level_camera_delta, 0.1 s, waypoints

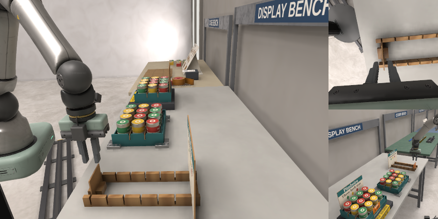R -215 330 509, 0 100 0, 100 0 -5, 22. Base. Camera 449, -2 36 93, 100 5 0

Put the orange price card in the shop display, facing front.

R500532500499500500500 B500500500
